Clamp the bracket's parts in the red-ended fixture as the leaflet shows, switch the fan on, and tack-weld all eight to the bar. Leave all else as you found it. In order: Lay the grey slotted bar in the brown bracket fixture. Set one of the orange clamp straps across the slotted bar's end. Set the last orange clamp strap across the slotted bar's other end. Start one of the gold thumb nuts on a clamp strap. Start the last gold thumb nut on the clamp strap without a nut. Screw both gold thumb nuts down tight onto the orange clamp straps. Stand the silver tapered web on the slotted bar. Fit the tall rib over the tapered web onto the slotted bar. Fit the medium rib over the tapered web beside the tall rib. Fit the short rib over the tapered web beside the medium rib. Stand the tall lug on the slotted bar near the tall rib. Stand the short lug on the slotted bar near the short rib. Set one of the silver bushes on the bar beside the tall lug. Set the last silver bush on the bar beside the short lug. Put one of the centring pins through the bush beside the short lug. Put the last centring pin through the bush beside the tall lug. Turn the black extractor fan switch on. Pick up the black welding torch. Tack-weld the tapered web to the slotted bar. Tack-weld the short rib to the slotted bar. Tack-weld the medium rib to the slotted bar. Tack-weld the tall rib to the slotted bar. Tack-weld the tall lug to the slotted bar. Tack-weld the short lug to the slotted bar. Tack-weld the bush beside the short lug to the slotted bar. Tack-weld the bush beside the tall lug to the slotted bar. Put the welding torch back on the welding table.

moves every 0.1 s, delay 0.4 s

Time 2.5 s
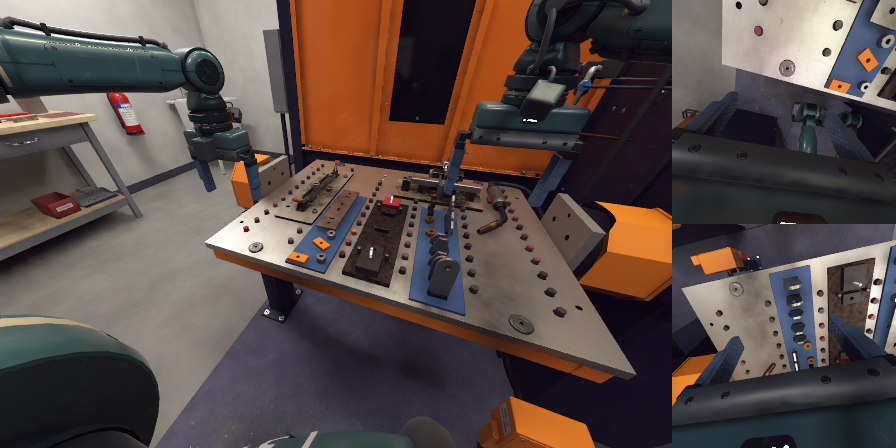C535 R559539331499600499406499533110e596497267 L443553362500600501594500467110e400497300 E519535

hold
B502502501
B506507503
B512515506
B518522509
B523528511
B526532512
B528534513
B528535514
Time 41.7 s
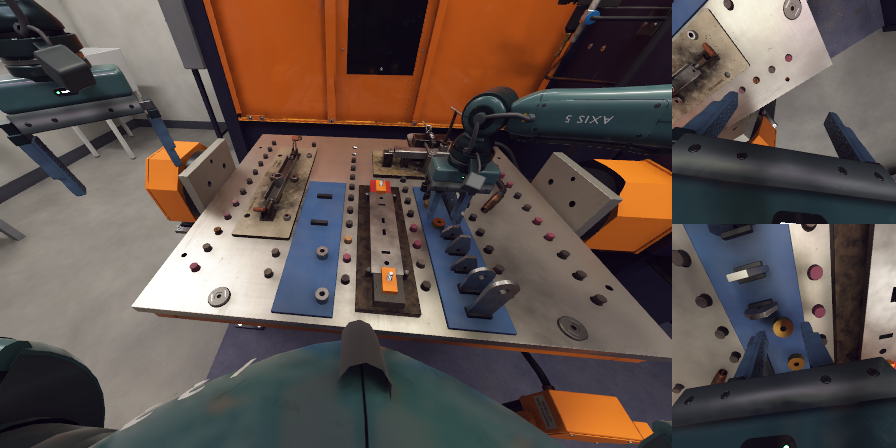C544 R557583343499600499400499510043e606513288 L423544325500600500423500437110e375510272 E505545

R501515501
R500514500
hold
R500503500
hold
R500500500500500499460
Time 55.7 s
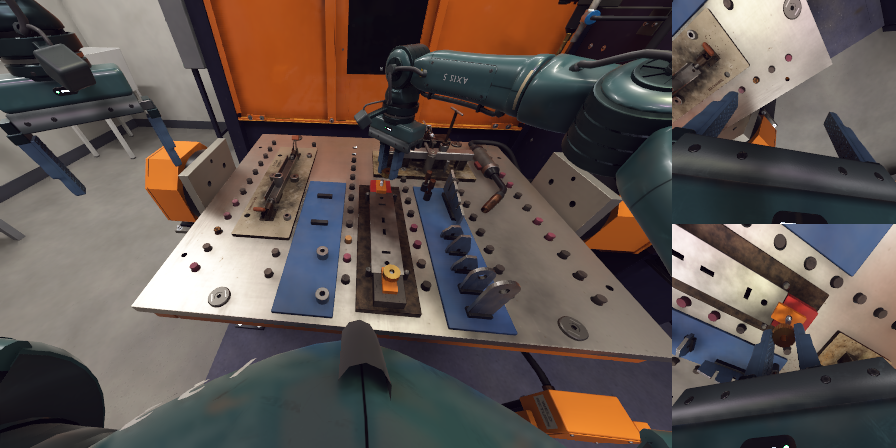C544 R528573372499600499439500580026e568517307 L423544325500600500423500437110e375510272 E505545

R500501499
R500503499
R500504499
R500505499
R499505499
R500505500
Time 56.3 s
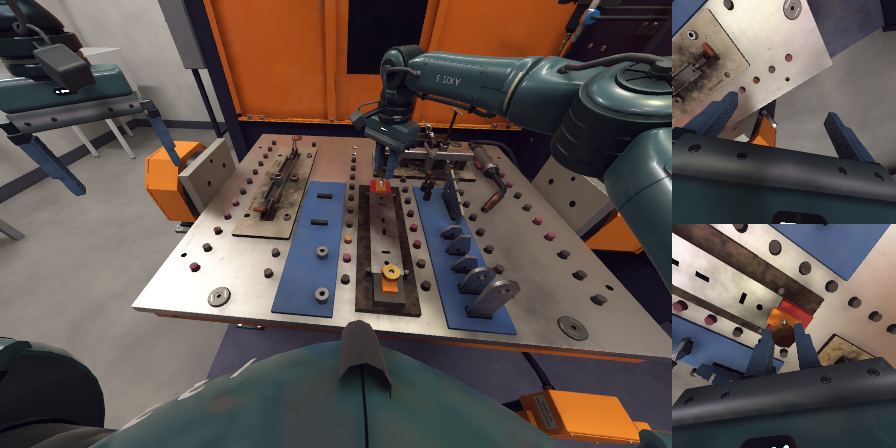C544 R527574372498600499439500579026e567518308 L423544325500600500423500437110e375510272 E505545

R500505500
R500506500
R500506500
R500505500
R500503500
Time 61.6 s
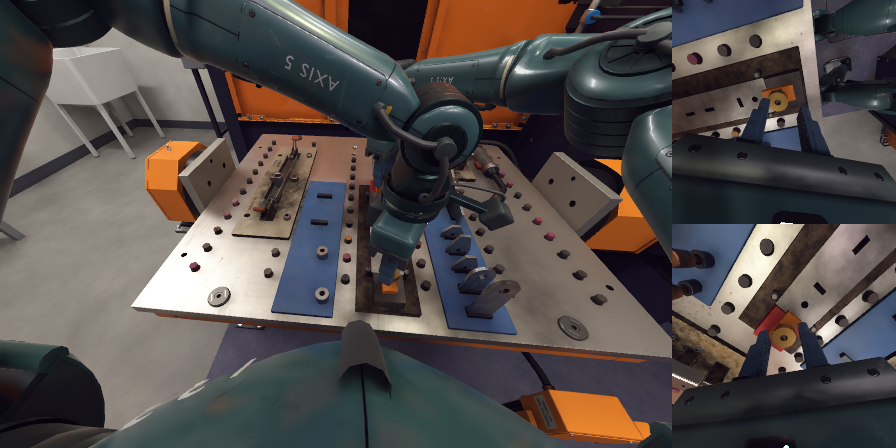C544 R527579371499600499434499425036e562510306 L520572303500600501447500415036e450490305 E505545

R500500500500443500500 L502502502
R499500500500443500500 L502502502
R500500500500444500500 L501502502
R500500500500444500500 L501502502
R500501500500443500500 L500502501
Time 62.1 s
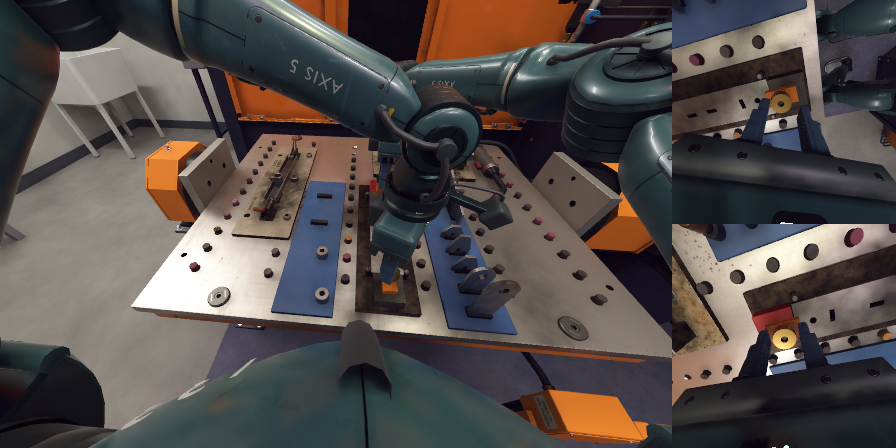C544 R527579371499600499516499401036e564513307 L521573305500600501447500415036e451491305 E505545

R500500500501443500500 L500502500
R500500500500443500500 L500502500
R499500500500444500500 L500502500
R499501500500444500500e501502500 L500503500
R500500500500444500500
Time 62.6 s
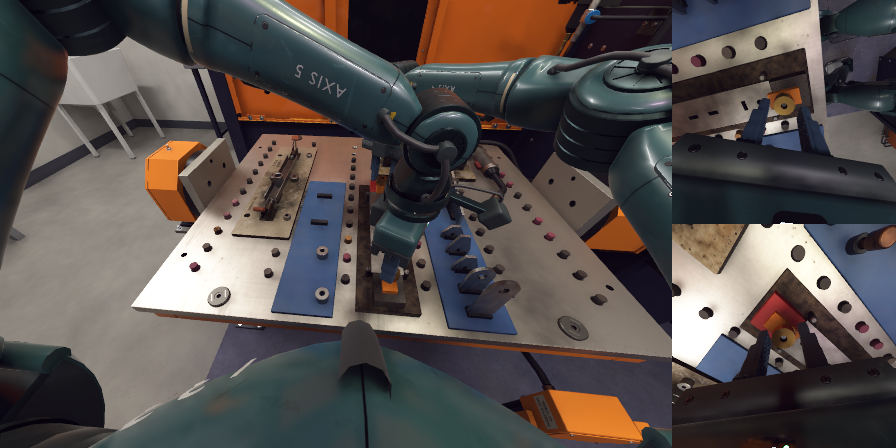C544 R527579371499600499588501453036e566516307 L521574305500600501447500415036e452491306 E505545

R501499500500444500500 L500502500
R500500500500444500500 L500502500
R500500500500443500500 L500502500
R500500500500443501500 L500502500
R500500500500444501500 L500502500
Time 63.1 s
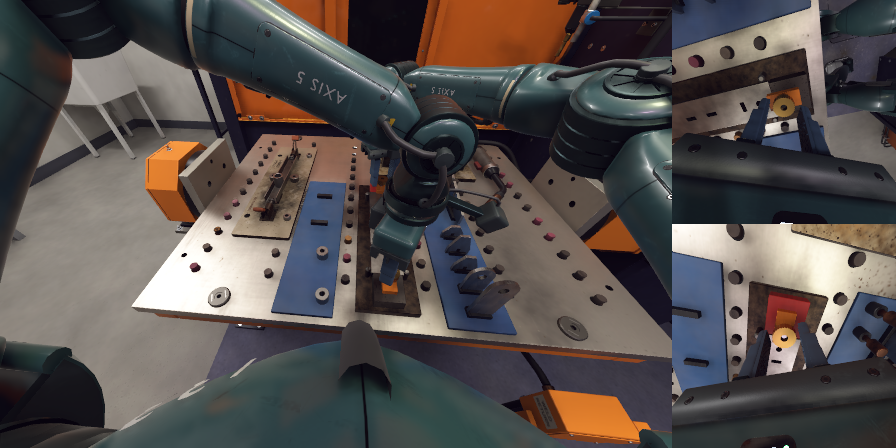C544 R527579371499600499587501550036e567518308 L521575305500600501447500415036e452492306 E505545

R500500500500444500500 L500502500
R500500500501444500500 L500502500
R500500500500443500500 L500502500
R500500500500443500500 L500502500
R499500500500444500500e499500500 L500502500
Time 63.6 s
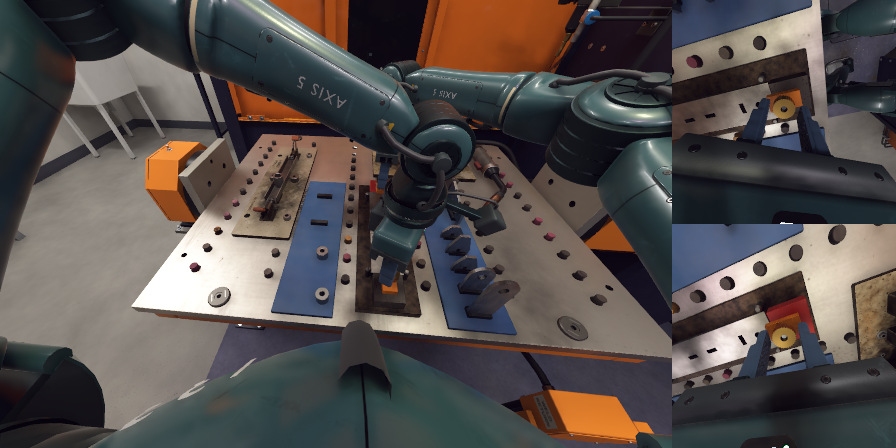C544 R527579371499600499503501600036e568521308 L521576305500600501447500415036e452492306 E505545

R500500500500444500500 L500502500
R500500500500443500500 L500502500
R500500500500443500500 L500502500
R500500500500444500500 L500502500
R500500500500452500500 L500502500
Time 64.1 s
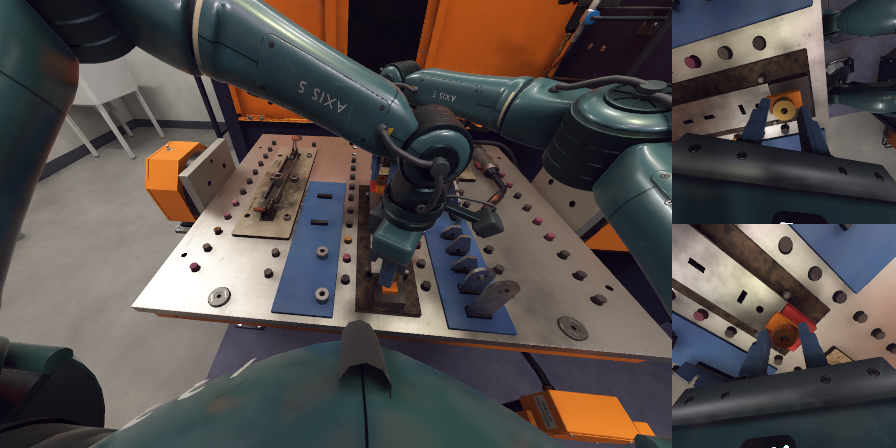C544 R527579371499600499416499555036e568522308 L521577305500600501447500415036e453493307 E505545

R500500500500473500500
R500500500
R500500500500499500500
R500500500500500500464 L500500499500500500464
hold
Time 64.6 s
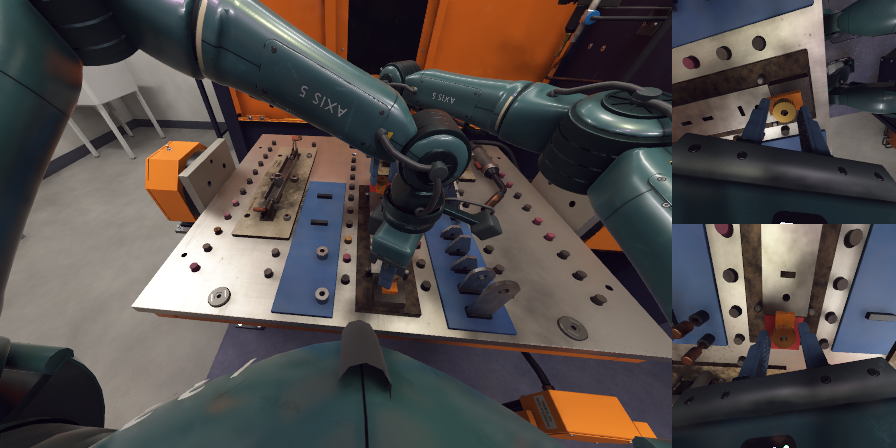C544 R527579371499600499404498473036e569524309 L521578305500600501447500415036e453493307 E505545

L500500500
hold
hold
hold
R500500500500509500500 L500500500500509500500
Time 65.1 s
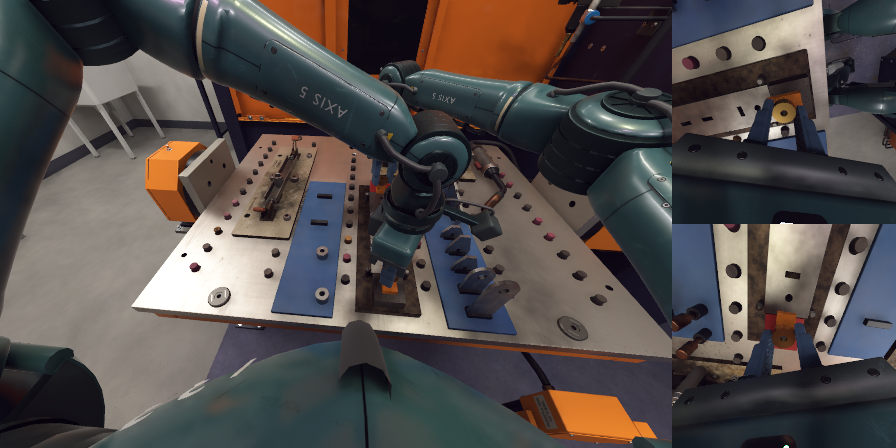C544 R527579371499600499404499473026e569524309 L522578305500600501447500415027e453493307 E505545

R500500500500530500500 L500500500500529500500
R500500500500548500500 L500500500500546500500
R500500500500556500500 L500500500500554499500
R500500500500557500500 L500500500500555499500
R500500500500557500500e498494500 L500500500500555500500
R500500500500557500500 L499500500500555500500
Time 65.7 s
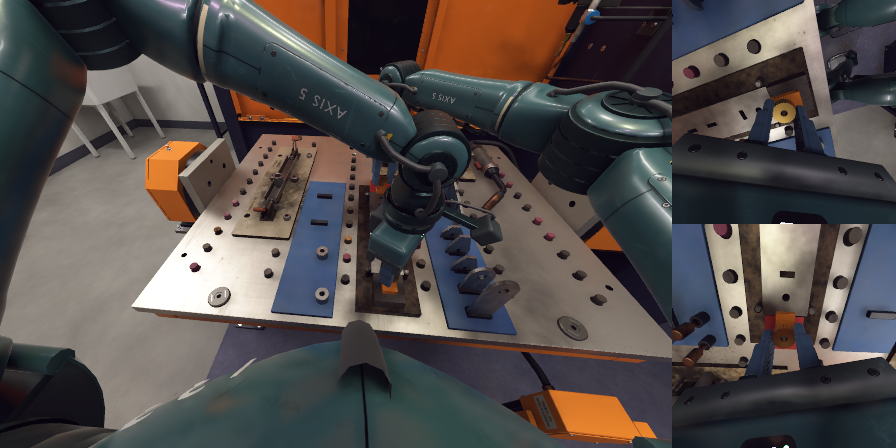C544 R527579371499600499401499510026e569523309 L522578305500600501420500440026e452496309 E505545

R500500500500558500500 L499500500500556500500
R500500500500558500500 L499500500500556500500
R500500500500557500500 L499500500500555500500
R500500500500557500500 L499500500500555500500
R500500500499557500500 L499500500500555499500e497508503
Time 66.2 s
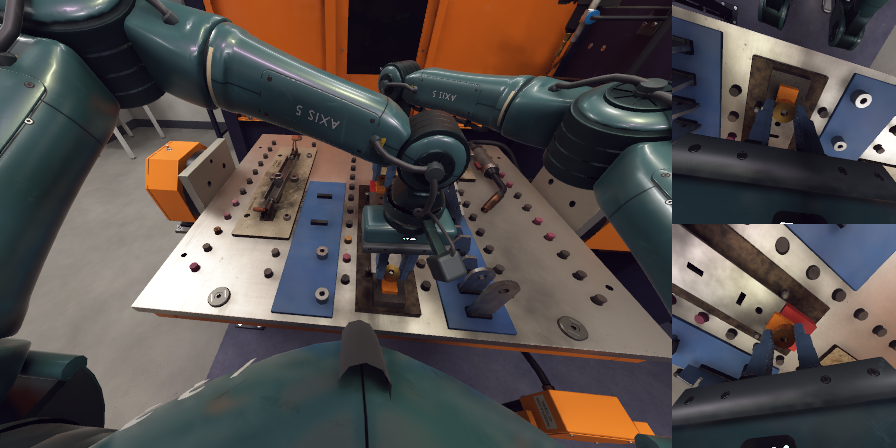C544 R527579371499600499458500591026e568521308 L522578305500600501406500535026e449505314 E505545

R500500500499558500500 L499500500500555499500
R500500499500558500500e498493499 L499500500500555500500
R500500499500557500500 L499500500500555500500
R500500499499557500500 L499499500501555500500
R500500499499557500500 L499499500501555500500
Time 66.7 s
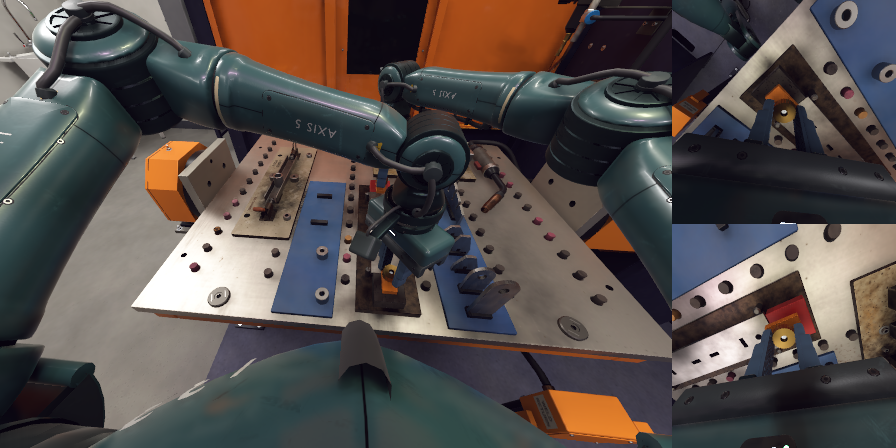C544 R527579372499600499556501583026e567520308 L522578305500600501478499598026e448511316 E505545

R500500499500557500500 L499500501501555500500
R500500499500557500500 L499500501500555500500
R500500499499557500500 L499500501500555500500
R500500499499558500500e496493499 L499499501501555500500e499505501
R500500499499558500500 L499499501501555500500
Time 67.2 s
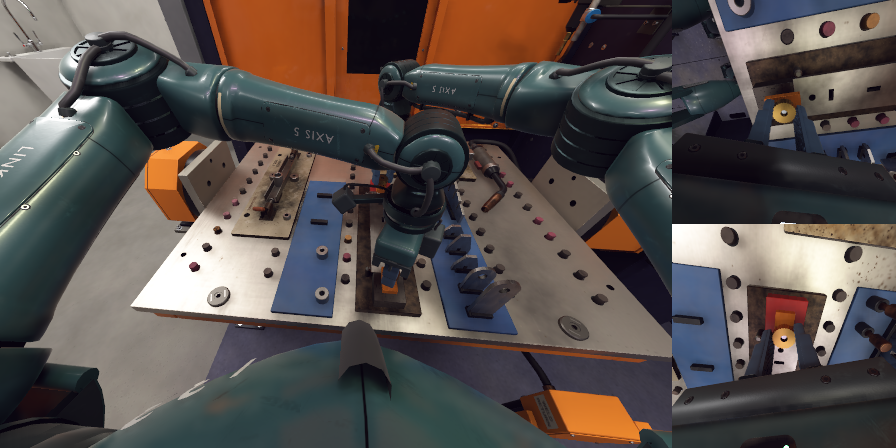C545 R527579371499600500600501494026e567517307 L522578305500600501570499571026e448517318 E505545

R500500499500557500500 L499500501501555500500
R500500499500557500500 L499499501500555500500
R500500500499557500500 L500499501500555500500
R500500500500557501500 L500499501500555499500
R500500500500558500500 L500499501500556499500
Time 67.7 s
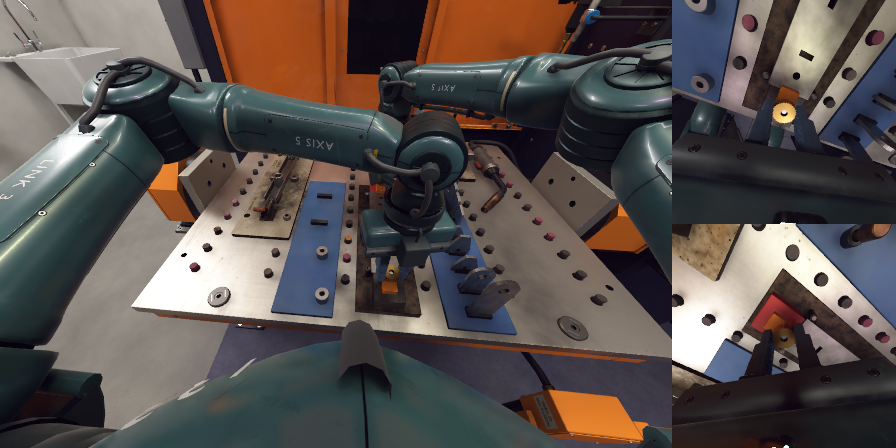C544 R527579371499600500546500411026e565514307 L522578305500600501598500480026e448522319 E505545

R500500500500558500500 L500499501501556500500e498503501
R500500500500549500500 L500499501501547500500
R500500500500527500500 L500499501500526500500
R500500500500509500500
L500499501501501500500
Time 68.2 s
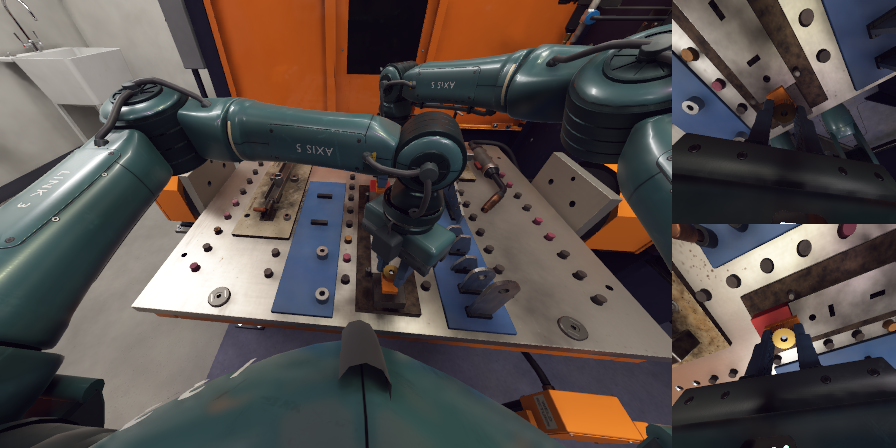C544 R527579371499600499456499410026e563512307 L521578305500600500545500411026e448525320 E505545

hold
hold
R500500500500500500510 L500499501500500500510
hold
hold
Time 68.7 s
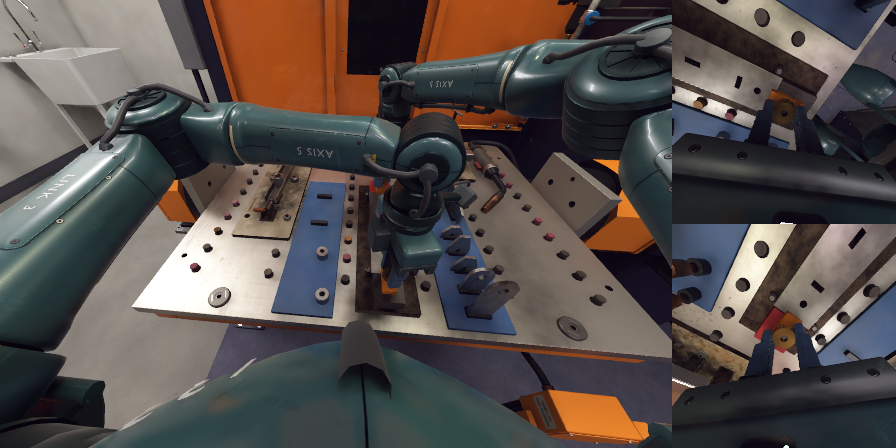C544 R527580371499600499428499431026e563512306 L521579305500600501513501401026e448526320 E505545

hold
R500500500500491500500 L500501499500491500500
R500500500500470500500 L500501499500471500500
R500500500500452500500 L500500500500453500500
R500500500500444500500 L500500500500445500500
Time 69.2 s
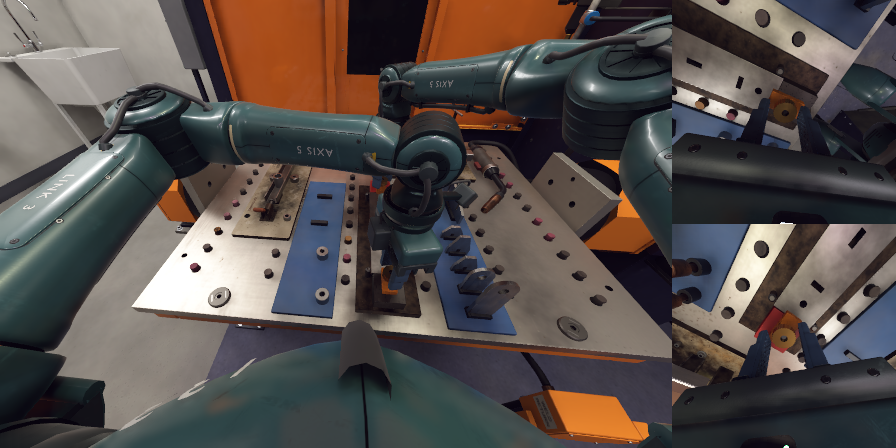C544 R527580371499600499428499431036e563512306 L521578305500600501513501401036e448526320 E505545

R500500500500442500500e502503500 L500500500500444500500
R500499500500442500500 L500500500500444500500e499490498
R500499500500442500500 L500500500500444500500
R500500500500443500500 L500500500500445500500
R500500500500443500500 L500500500499445500500
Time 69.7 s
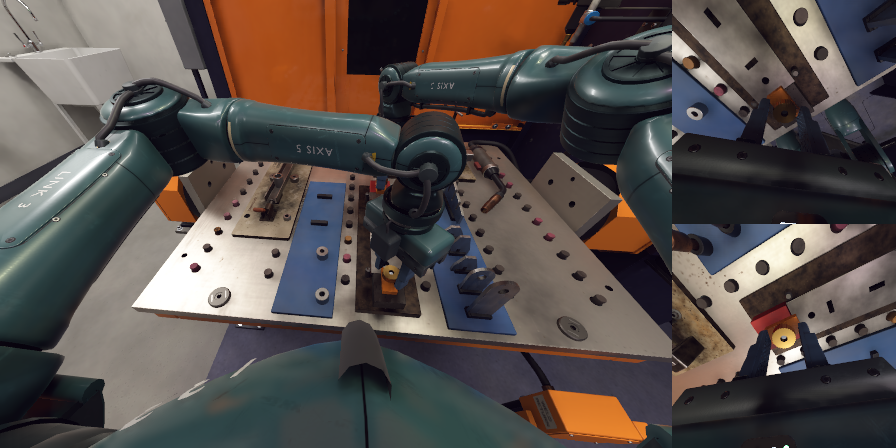C544 R527579371499600499499499400036e564513307 L521579305500600501579501438036e448524319 E505545

R500500500500443500500 L500500500499445500500
R500500500500443500500 L500500500500444500500
R500500500500443500500 L500500500500444500500
R499500500500442500500 L500500499500444500500e500488497
R500500500501442500500 L500499500500445500500
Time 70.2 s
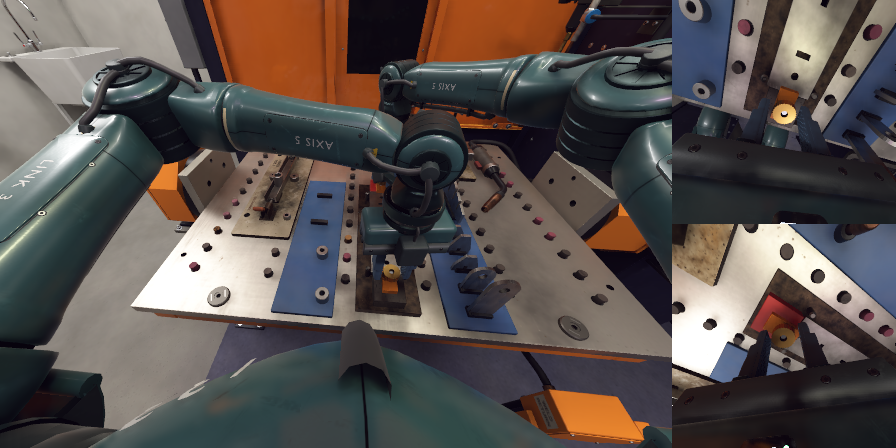C544 R527579371499600499585500448036e566516307 L522578305500600500594500533036e448519319 E505545

R500500500501443500500 L500500500500445500500
R500500500500443500500 L500500500500444500500
R500500500499443500500 L500500500500445500500
R500500500500443500500e500501501 L500500500500445500500
R500499500500442501500 L500500500500444500500
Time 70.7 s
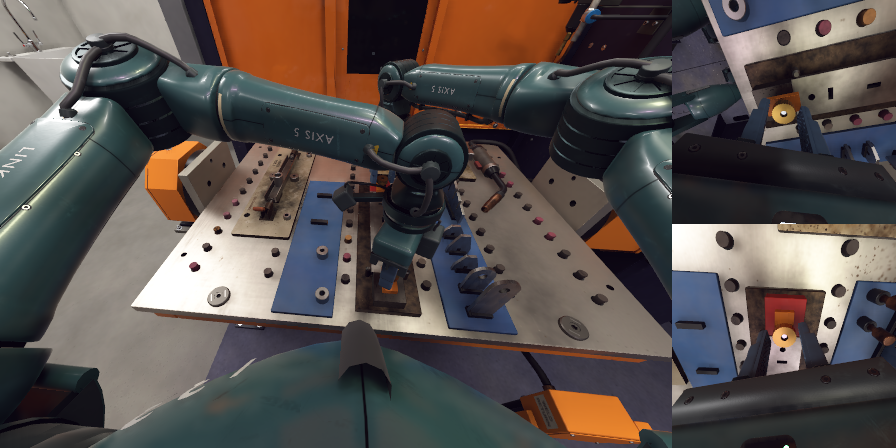C544 R527578371499600500588501547036e567518308 L521578305500600501523499597036e448514317 E505545

R500499500500442500500 L500500500500444500500
R500500500500443500500 L500500499499445500500e502485494
R500501500500443500500 L500500500500445500500
R500500500500443500500 L500500500500444500500
R500500500500442500500 L500500500500444500500
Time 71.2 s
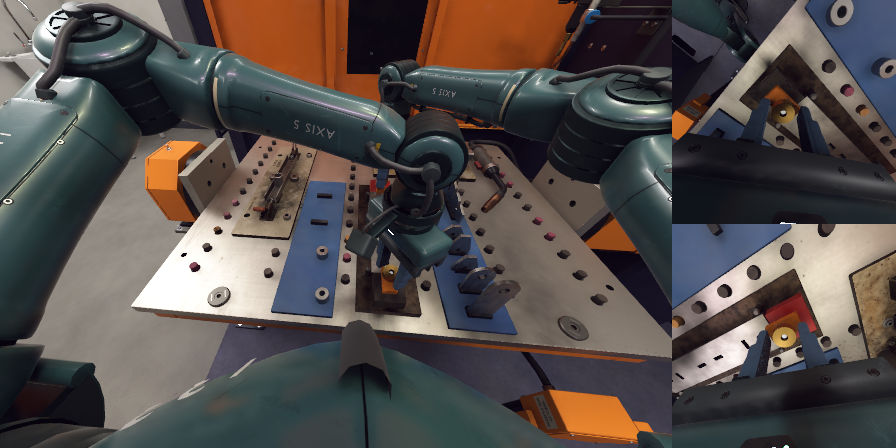C544 R527578371499600499504501600036e568520308 L522578305500600501430499571036e449508315 E505545

R499499500500443500500 L500500500500445500500
R500500500500443500500 L500500500500445500500
R500500500500443500500 L500500500499445500500
R500500500500442500500 L500500500499444500500
R500499500500451500500 L500500500500453500500
